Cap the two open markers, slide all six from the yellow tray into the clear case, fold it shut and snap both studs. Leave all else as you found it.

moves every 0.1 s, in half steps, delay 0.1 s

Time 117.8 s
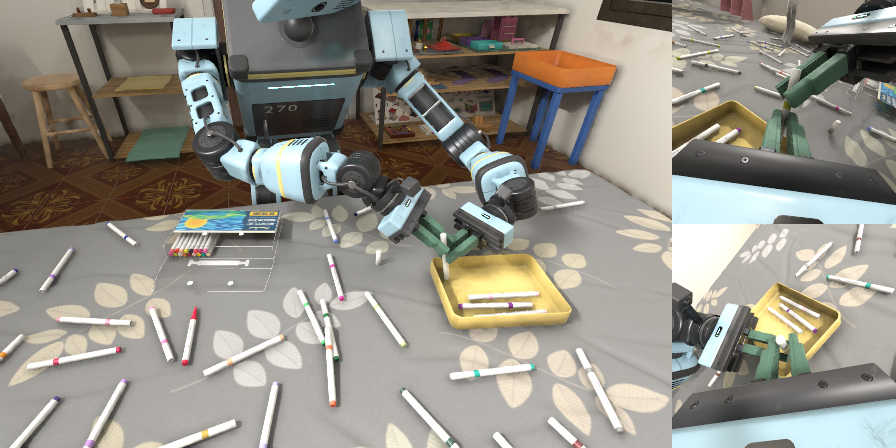C534 R552616390578557473451527417022e439587435 L553623392421529446444500583010e588610498

R496492500
R477478507
R453460512500498500489e443486475 L502504502
R436460508497488504500 L502484502502502496500e514484498
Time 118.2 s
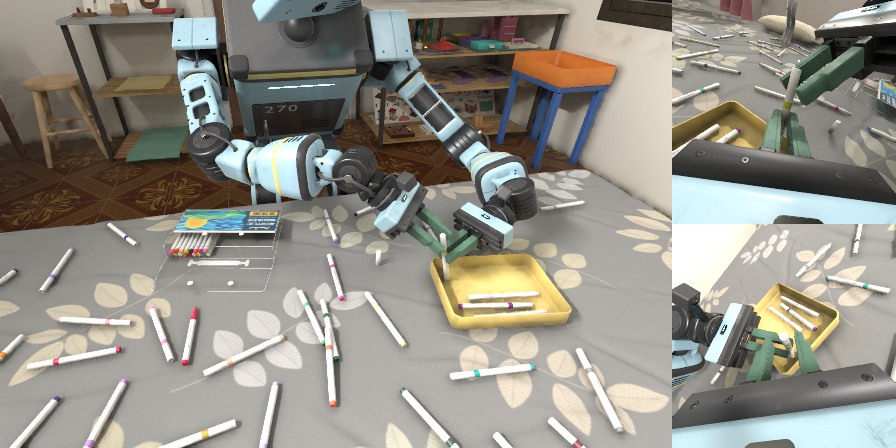C534 R549612391578556473452527417030e436587434 L552623392421529446444500583010e588610498

R428474503491478509500 L504464500503504492500
R431490496487470510500 L509464495506506483500
R438504489487468512500 L513486494509510475500
R442512485485466512500 L517504492510512469500
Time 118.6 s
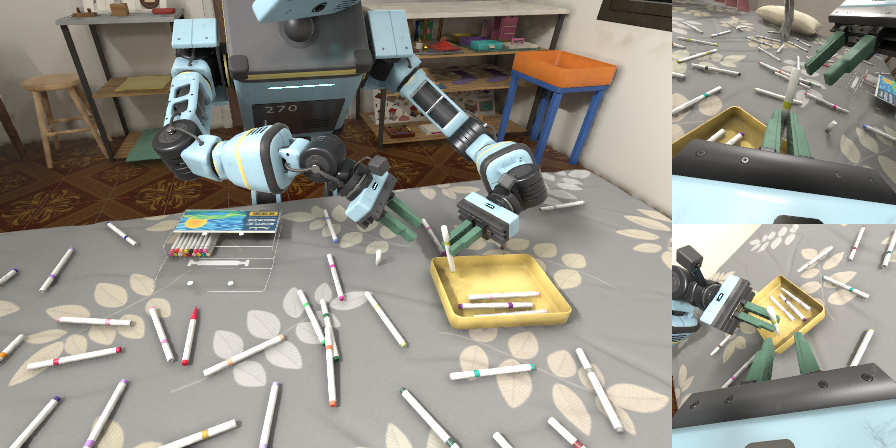C534 R535608391578560482465518408021e422584429 L554618391422538450447502585010e591606496

R444514485485466512500 L519510494512512466500
R442514487485466512500 L519512494512512466500
R444514487486466514500 L520514496512512468500
R444514487486466514500 L520516496512512468500
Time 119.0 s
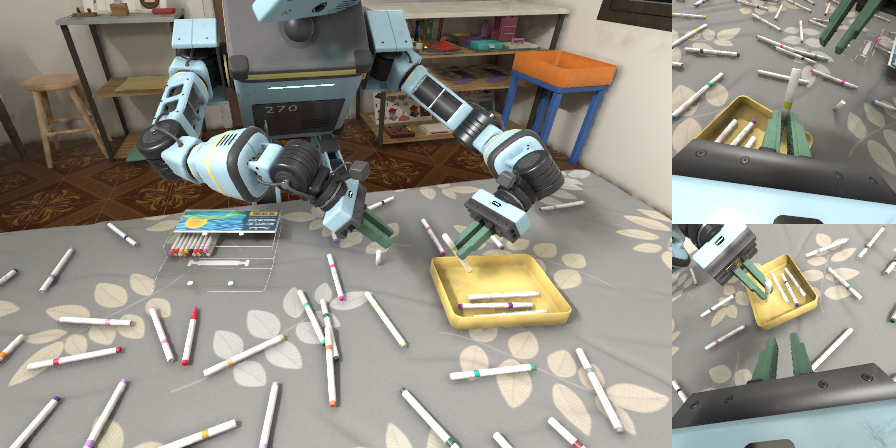C534 R522610389576565494488505401019e414583429 L558620390430560461456507590010e591597489

R444514487485466512500 L524516495510512467500
R442514485487468512500 L524516497510512467500
R442514485487468512500 L524518497512512468500
R444514485485466512500e489484495 L524520497512512468500
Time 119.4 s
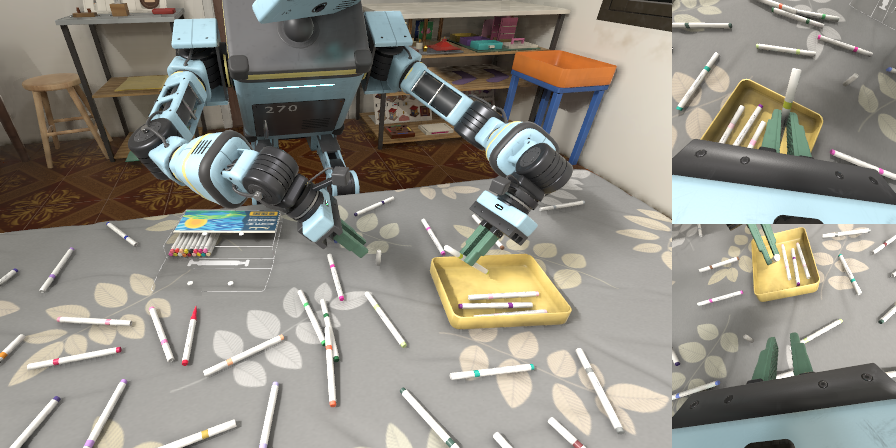C534 R510613385569572505512495401019e411583428 L563623389444578473466509594010e589590482

R444516485485466512500 L524520499510512469500
R442514485486466514500 L528520501510512467500
R442514485486466514500 L528520501510512467500
R442512485485466512500 L530520500512512468500
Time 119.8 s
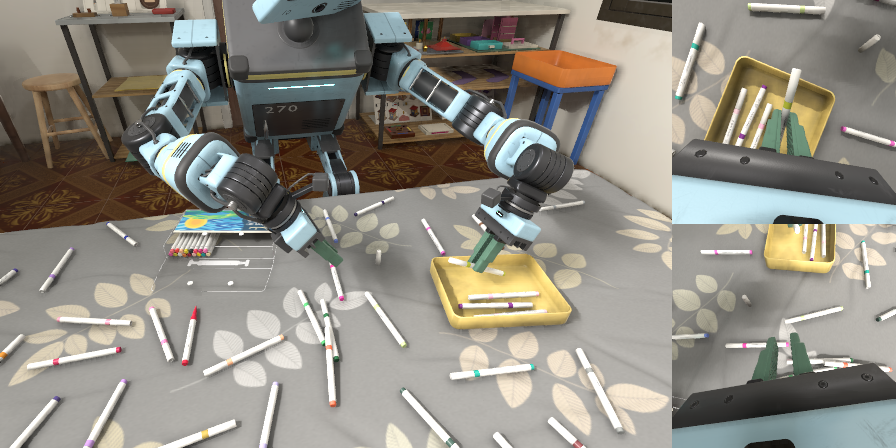C534 R497616382560579513538487408019e409580428 L568628389462591484477508597010e585584475

R440514485485468512500 L532522502512512468500
R442514483485468512500 L532522502510512467500
R442516483486466514500 L532522502510512467500
R442514483486466514500 L531526502511512471500
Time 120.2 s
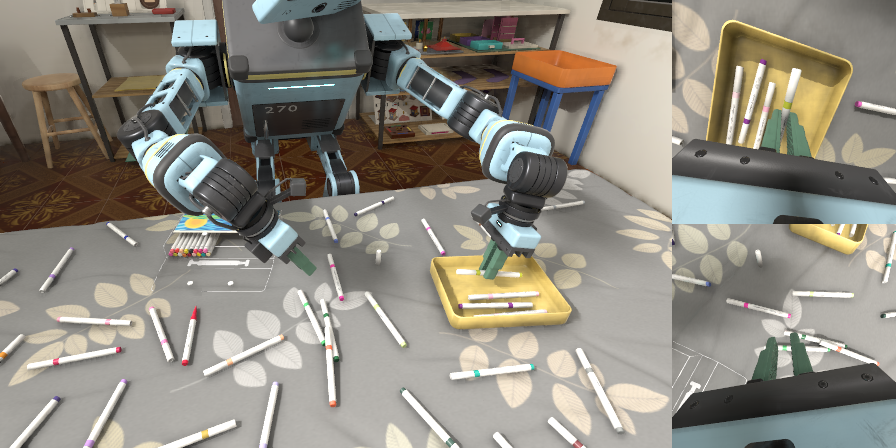C534 R485619379549585518560482422019e407578427 L575633390484599494487504599010e580580470

R442514483485468512500e494482497 L529532503509510475500
R442514483485468512500 L518536502504506483500
R439514481485468512500 L508536501501502494510
R442512483486466514500 L500524500
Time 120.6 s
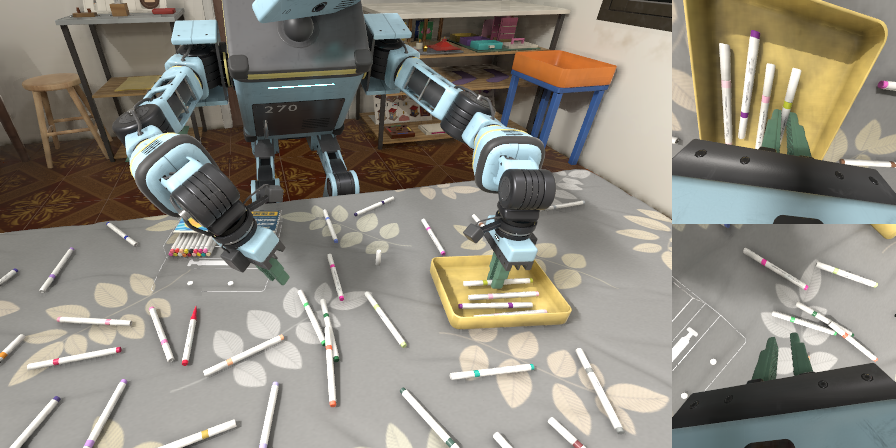C534 R472622375536591519579481442019e406575427 L581639390499600500493500600010e575580467

R439512481486466514500
R441512481485466512500 L500502500
R439514481485468512500
R441514481485468512500
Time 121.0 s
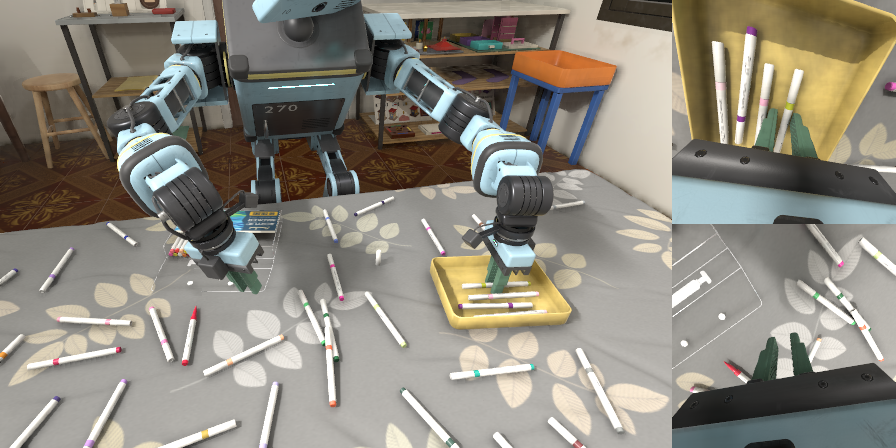C534 R459625371523596516593484466019e404573427 L580641390499600500493500600020e574581466

R441514479486466514500
R441512479486466514500
R443510481485468512500e476492499 L500496500
R445512480487470512500e476490501 L496468502
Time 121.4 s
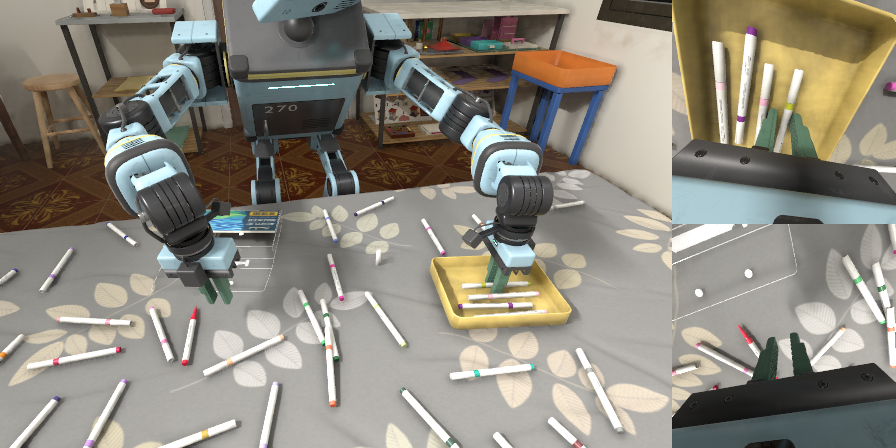C534 R446628367510599510599491491019e400573427 L580641390499600500493500600020e575581467

R451510482489474509500 L490438503e523472507
R466506488491480507500 L475426509498494500500
R479504492495488505500 L462432519495488505520
R487504495496492502500 L456454521491480509500
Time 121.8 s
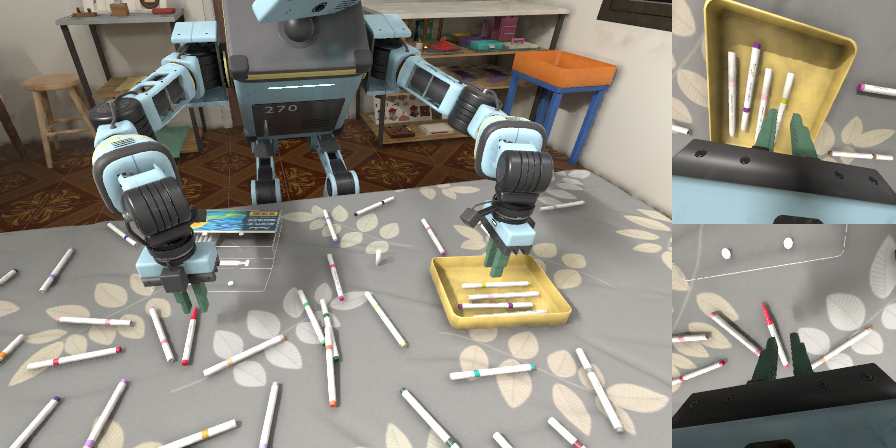C534 R437630364503600503600497509019e395571427 L576629392499600499490501600020e579577468

R485502496496492502500 L456476519487472512500
R485502494496492502500 L456490515488468514500
R487502494496492502500 L460496515486466514500
R492502497 L461498515486466514500
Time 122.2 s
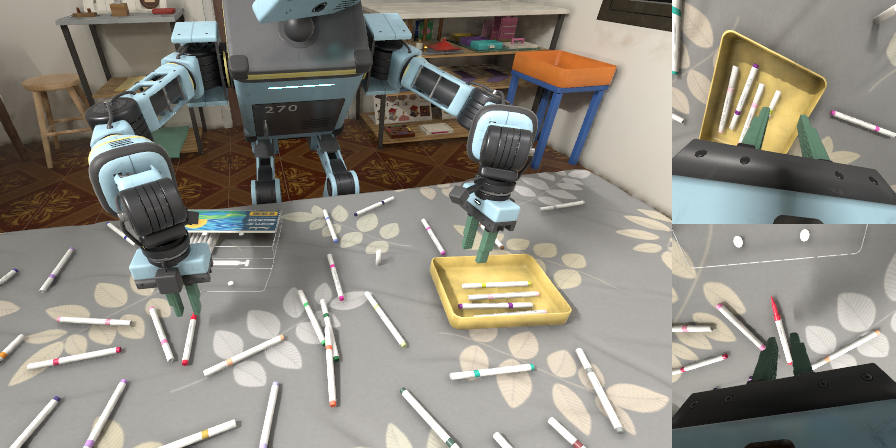C534 R434630363501600501599499515019e393571428 L567624396492599488469509595040e587580476

L465500512488470514500
L477500507493482509500
hold
hold
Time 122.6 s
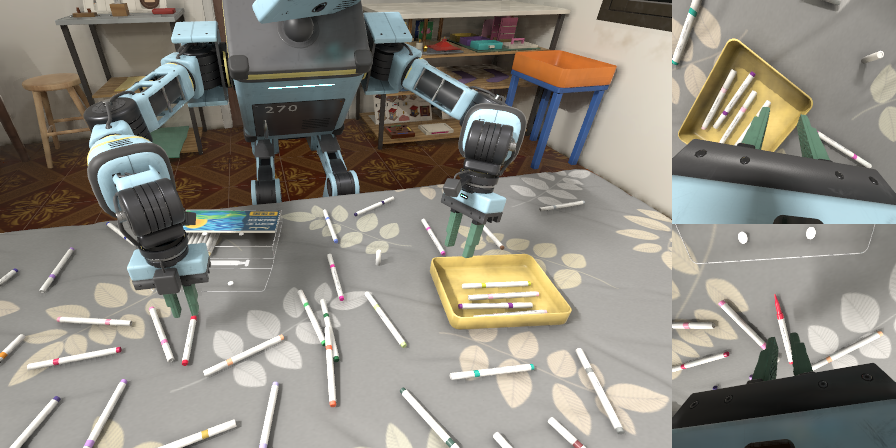C534 R433630363500600500599500517019e393571428 L561624398488597479453513587040e591584481

L500500500500500500500
L500500500
L498500502498498500500
L485500506493486505500
L471500512489474509500e515512522
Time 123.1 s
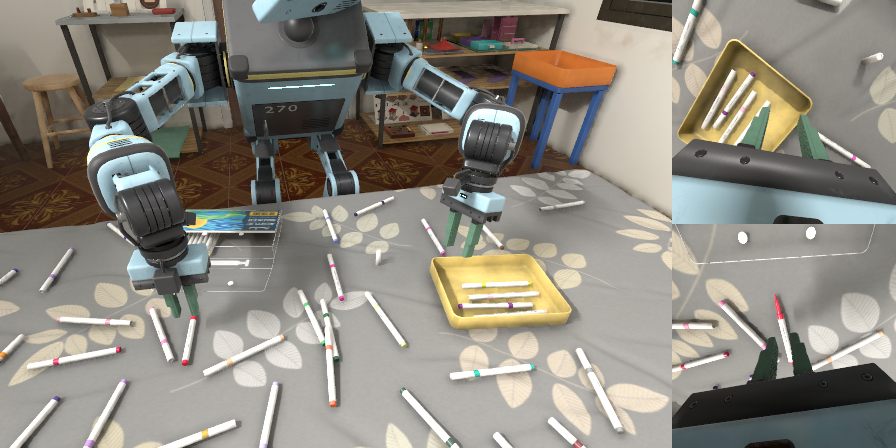C534 R433630363500600500599500517019e393571428 L561624398488597478451513586040e592584482

L463500515487468512500e518514528
L463498513486468514500
L461498513486468514500
L463496515486466514500
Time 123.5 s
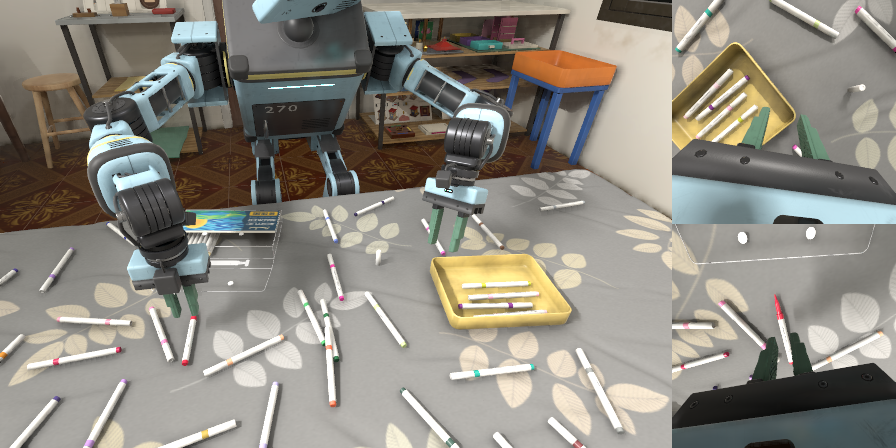C534 R433630363500600500599500517019e393571428 L553623401485593465431516571040e595587487

L463496515486466514500
L465498514485468512500
L465498514485468512500
L465498514486468514500
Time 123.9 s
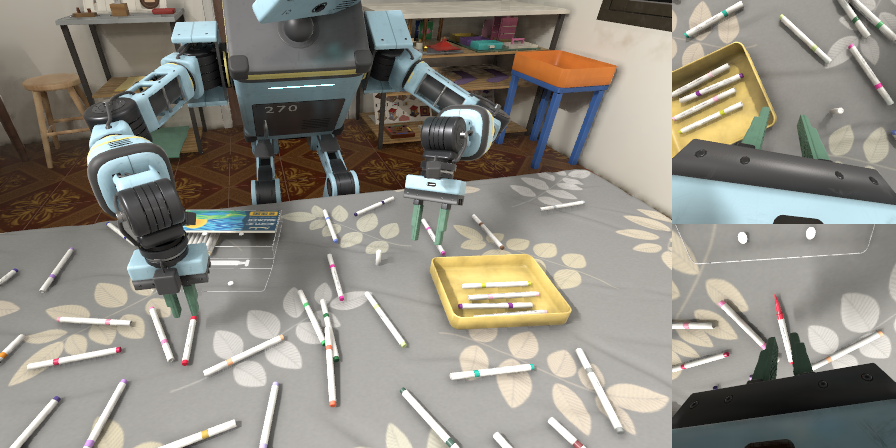C534 R433630363500600500599500517019e393571428 L545623404487587452415515550040e596592491

L465498514486468514500
L465498514485468512500
L463498515485466512500
L463498515486466514500
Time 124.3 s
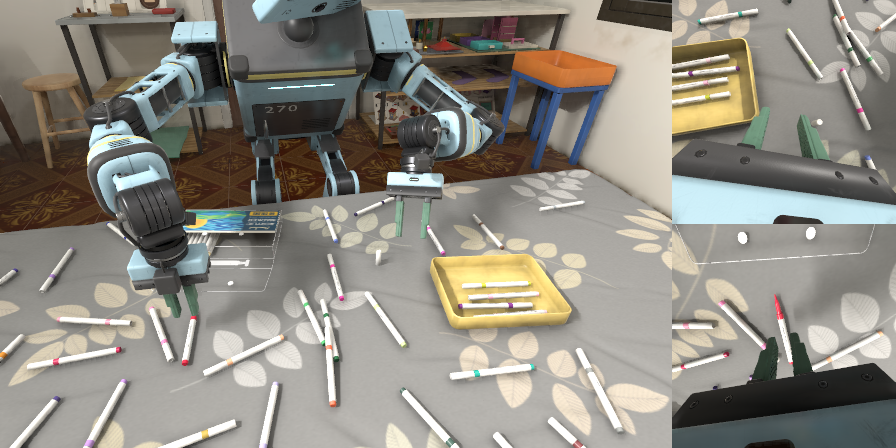C534 R433630363500600500599500517019e393571428 L537622407493580440404511526040e594598493

L464500516486468514500
L462504519485468512500
L458514521487472510500e467536496
L455522524489478509500
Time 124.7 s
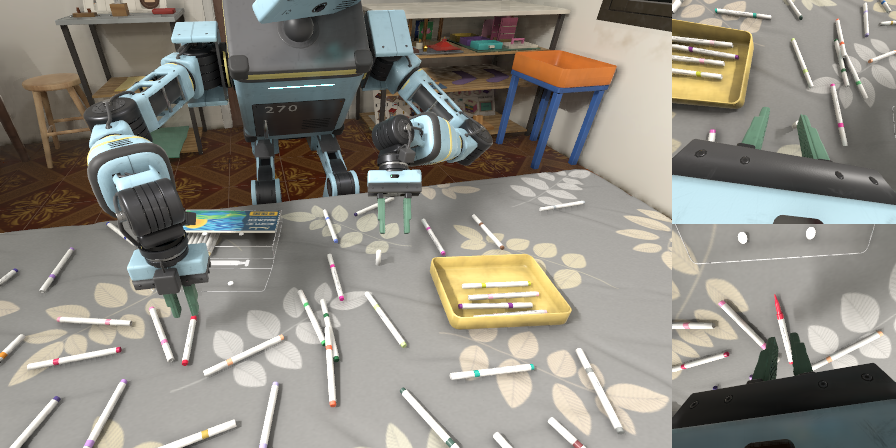C534 R433630363500600500599500517019e393571428 L529623411501572431400503502040e588606493

L458530521495488505500
L464534518
L479522511
L492508503500500500500
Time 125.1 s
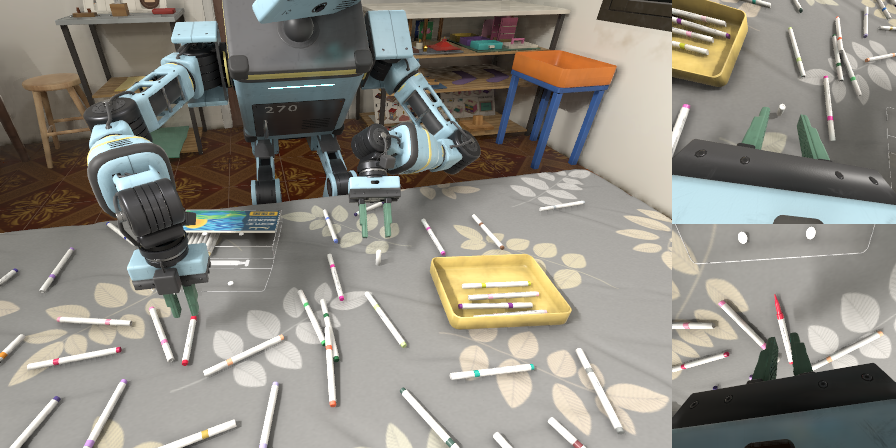C534 R433630363500600500599500517019e393571428 L521629415504570429400500494040e582613493

L500502500
hold
R500504500 L502502498
R498526502 L506516487
R498548504500502502500 L509532477
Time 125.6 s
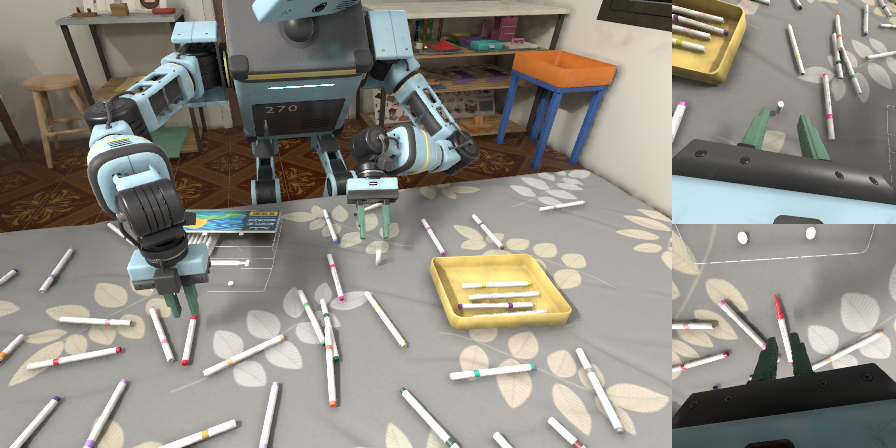C534 R433630363500600500599500517019e393571428 L521630415504570429400500494040e581614493

R498548502 L509536475
R500532500 L505530477498500500500
R500526500 L504524479
R500524500 L502520482e497498494
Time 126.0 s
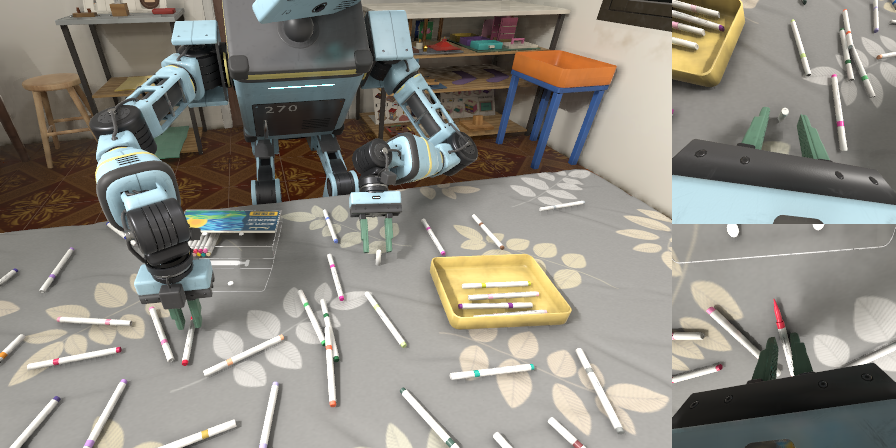C534 R433639363499600500599501516019e394576428 L522636410504570428400500494040e580615494

R500516500 L501512488
hold
hold
R500502500500500498500
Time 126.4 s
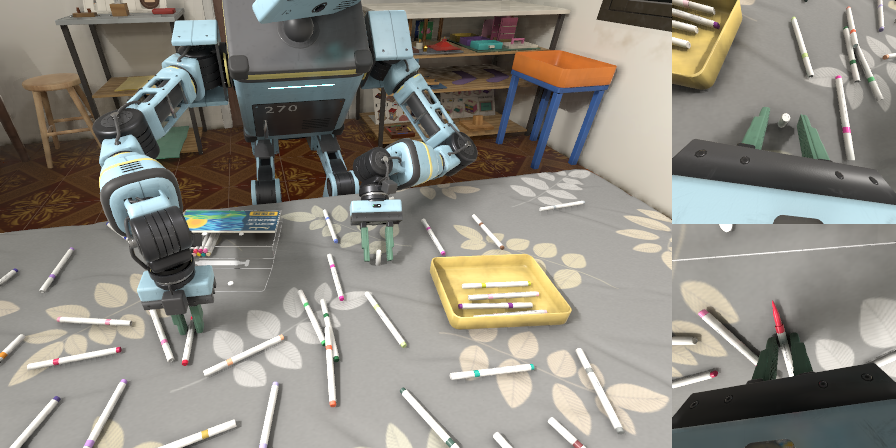C534 R433642363499600500599501516018e394577428 L523639408504569428400500494040e580615494

R500502500500500498482 L500500500500500500460
hold
hold
hold
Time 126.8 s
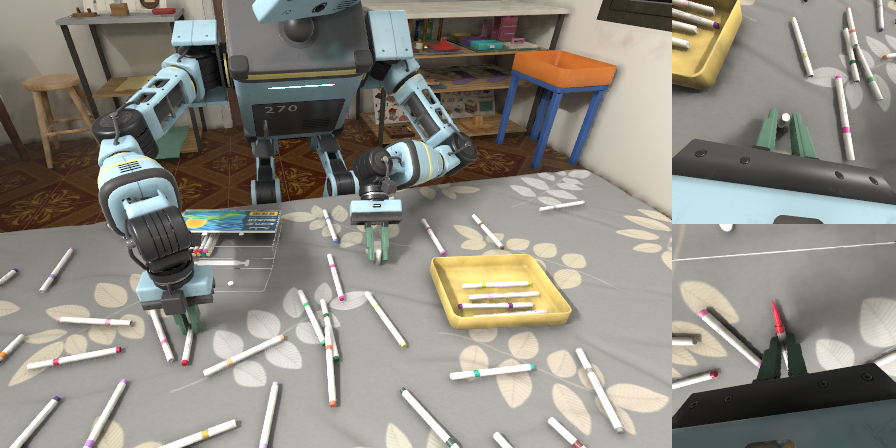C534 R433642363500600500599500516010e394577429 L523639408504569428400500494012e580615494

hold
hold
R502498502 L500498498
R507478505504502498500 L500486498
R511456511507508495500 L500474500
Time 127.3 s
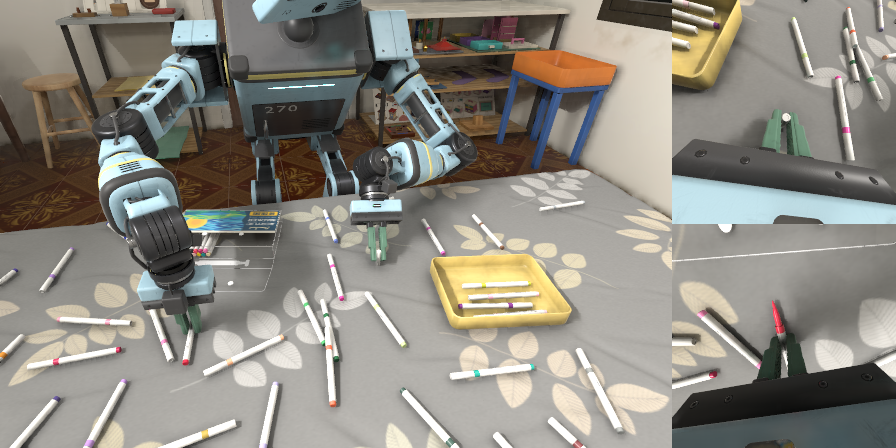C534 R433642363500600500599500516010e394577429 L523639408504569428400500494009e580615494

R525456521517514494500 L500466502
R536472532523518491500 L498466500
R545480537527520489500 L496464498
R543482537529522488500e528496497 L490462499
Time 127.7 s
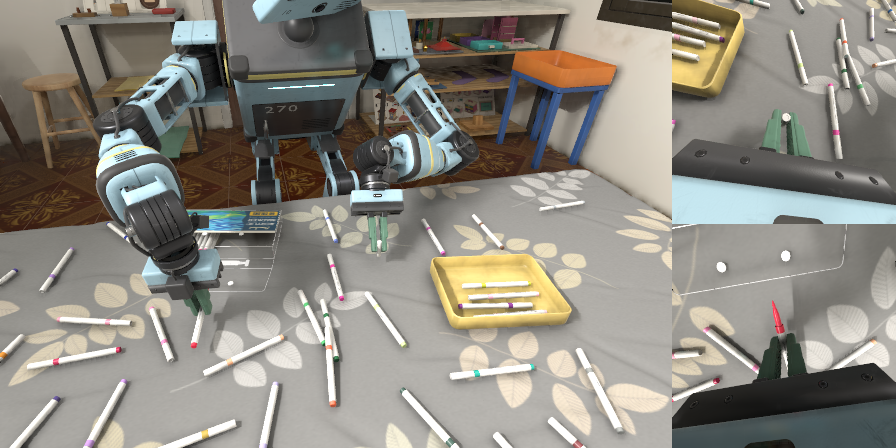C534 R439634368507599513600493504010e396575428 L522632408504569428400500494009e580613492

R543482535529522488500e528496497 L486462500498498502500
R542482533527522489500e524500497 L480462498497498504500
R540484533527522489500 L472462499497498506500
R542482531527522487500 L466464498497498508500
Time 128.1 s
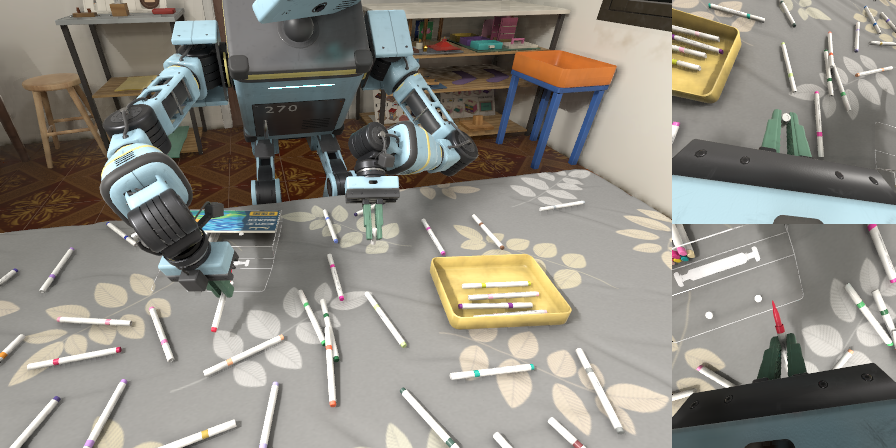C534 R449630376519593531598485485010e401575427 L519623408503568427400497493009e578612488

R540482529527522487500 L464464498495498509500e477494477
R540482527527522489500 L464464498495498507500e477494475
R537484526527520489500 L464464498495498507500e473496475
R537484526527520489500 L464464498495498509500e471498477
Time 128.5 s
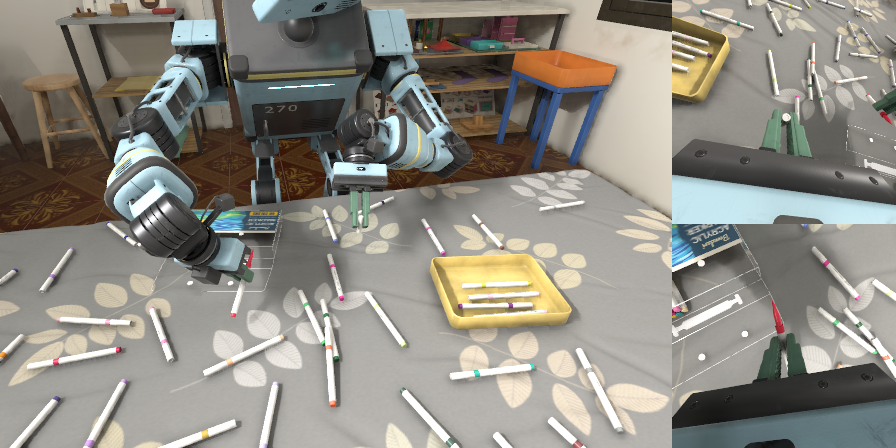C534 R457626382533583544592481466010e405577427 L511616407501566425401491492009e573611483

R537482526529522486500 L464464498495496509500e469496478
R537484524527522487500 L462466499495496509500e467496476
R535486522527522489500 L462466499495498509500
R533484520527522489500 L464464498495498509500
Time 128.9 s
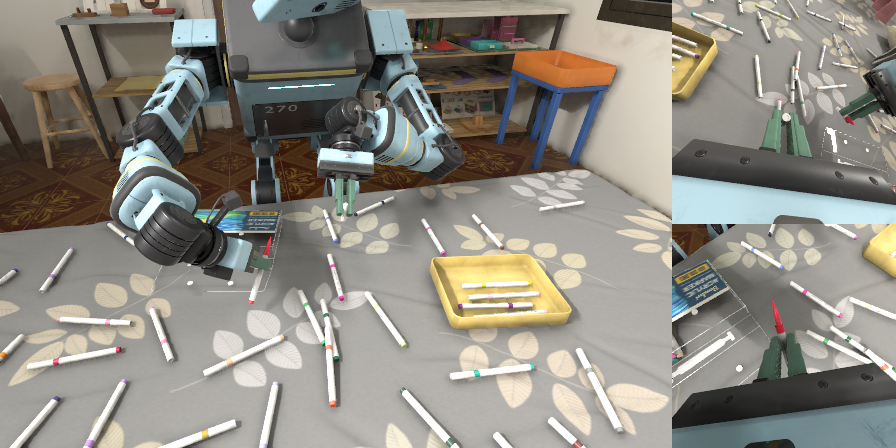C534 R465623387548570553583481448010e406580428 L503608407498563423402485490009e566610478

R533486520527522487500 L464464500495498509500
R530488518527522487500 L462466499495498507500
R530488518527522489500 L461466497497498506500
R530488518527522489500 L463468494497498506500
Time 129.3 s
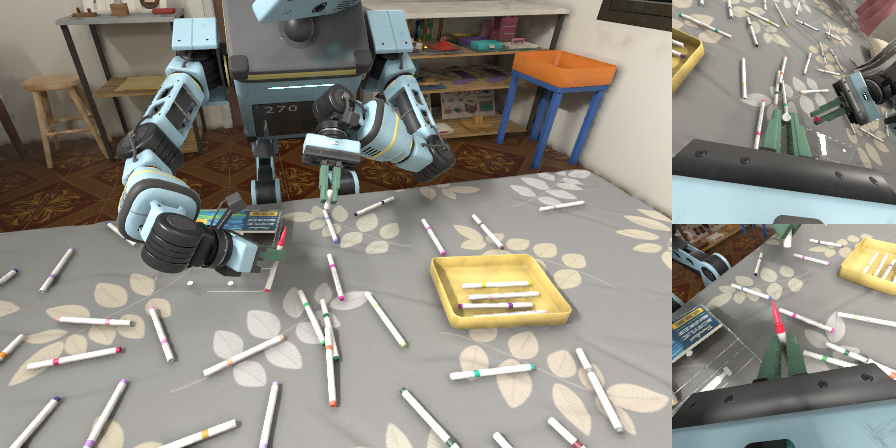C534 R472620391563554556572486432010e404585429 L495600407496560420403478489009e559609473

R528490517527522487500 L469478490497498506500
R528492517527522487500 L474488483497498506500
R524502515525520489500 L481500478e487492492
R520514512521516491500 L487508475
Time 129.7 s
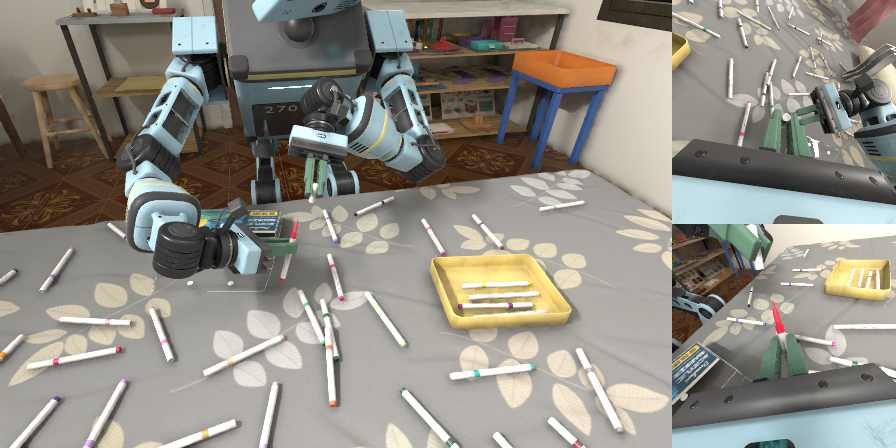C534 R479618395576537554559495420010e400593432 L488596404494558419404474488009e552607470

R513528506513510494500e499520510 L491512475498500500500
R506532503 L493514477
R502522502 L496514480
R500510500500500500500 L498512482
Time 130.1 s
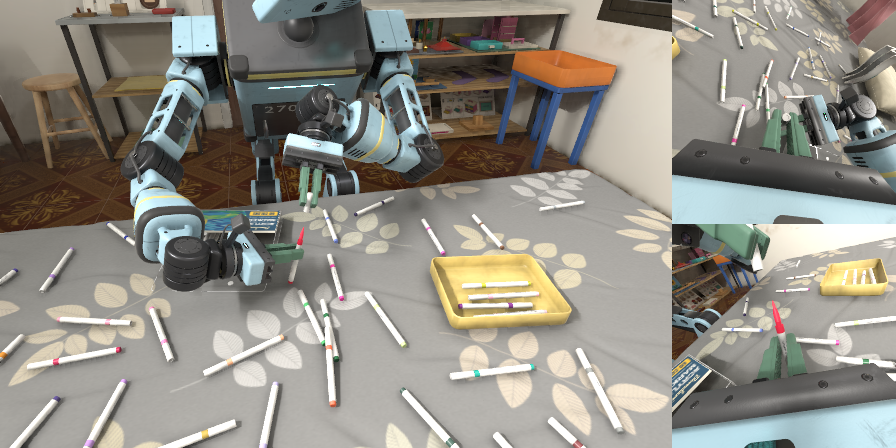C534 R481623397580530552554500416010e399597435 L486599399494558419404474488009e550607469

L499508490
hold
hold
L500498500
hold
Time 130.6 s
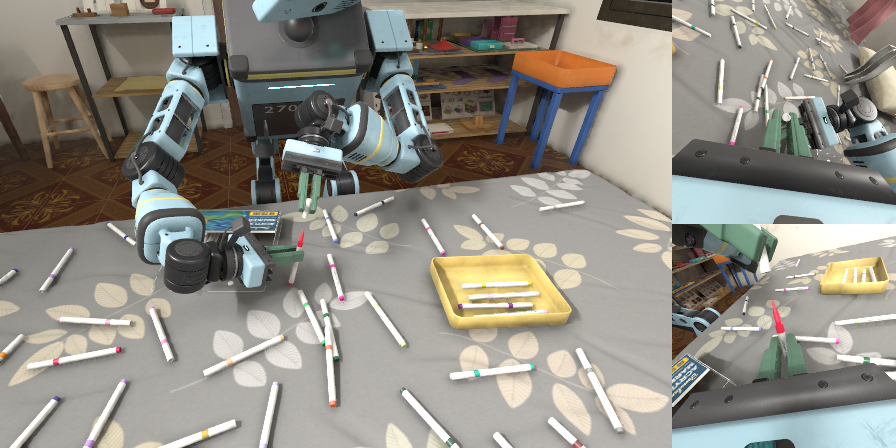C534 R481624396580530552554500416010e400598435 L486600397494558419404473488009e550607469

hold
R500504500 L500520498
R498506498 L497538494500500502500
R498508498 L497540494
L495534495
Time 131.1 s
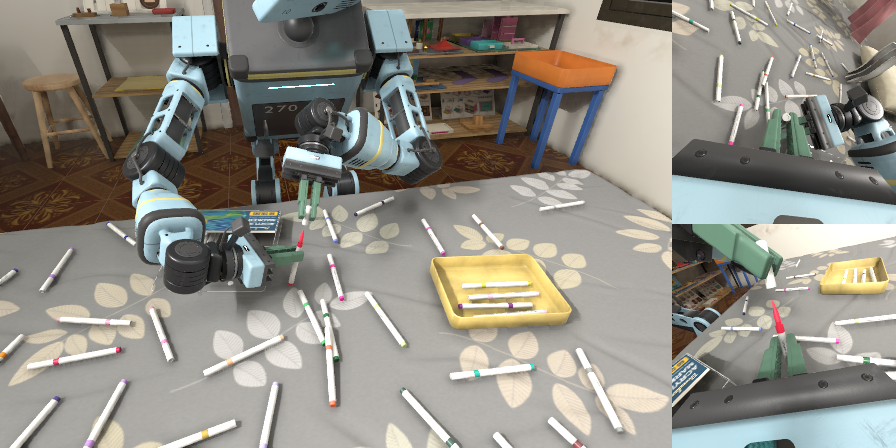C534 R481624396580529552554500416010e400598435 L486605396494558419405473488009e550609470

L493528495
L492532497e501508506
L491542495e501508506
R500508500 L493536493
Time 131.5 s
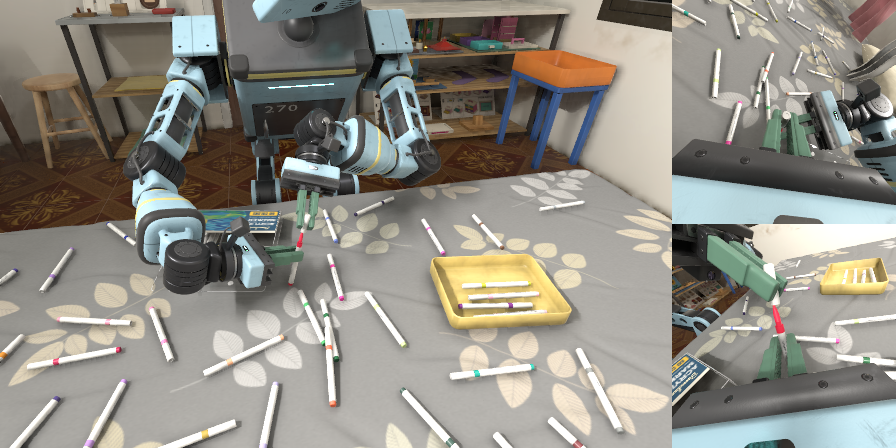C534 R481624396580529552554500416010e400598435 L484611396494558418405473488009e550611472

L495520495
L497516494
L498516496
L498516496
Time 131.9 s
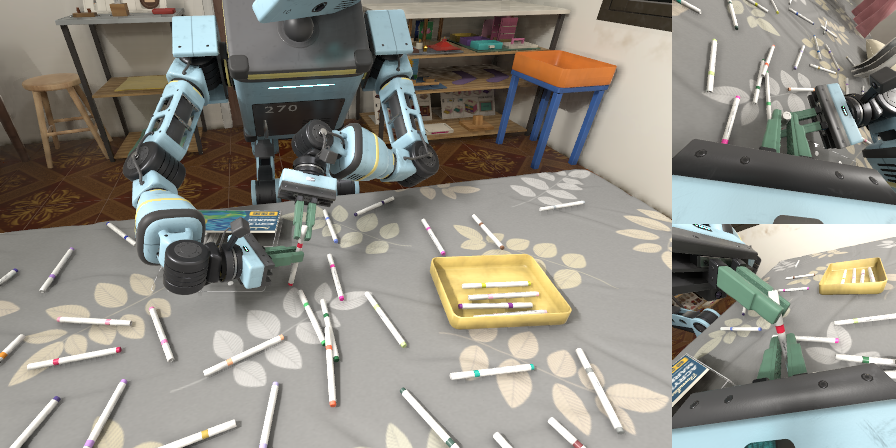C534 R481624396581529551554500416010e400598435 L483615395493558419405472488010e549613473

L495524495
L495528495
L495524495
L498520496
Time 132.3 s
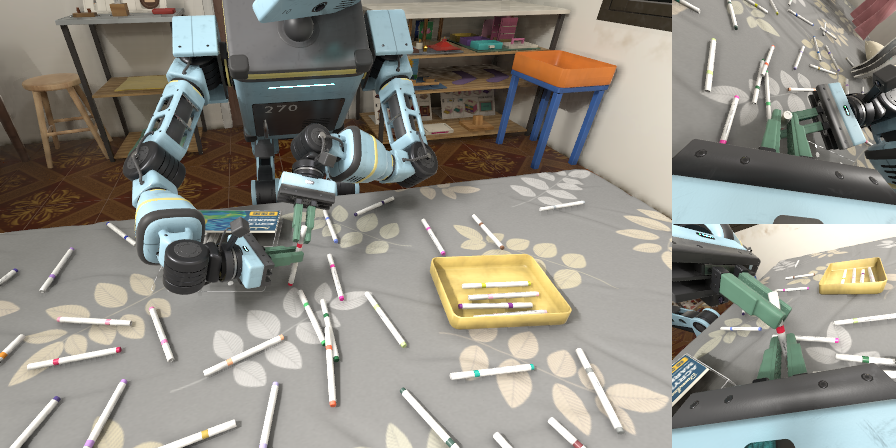C534 R481624396581529551554500416010e400598435 L483616394494556418405472488010e549614474

hold
hold
L498512498502500500520
L498506500
L500498498
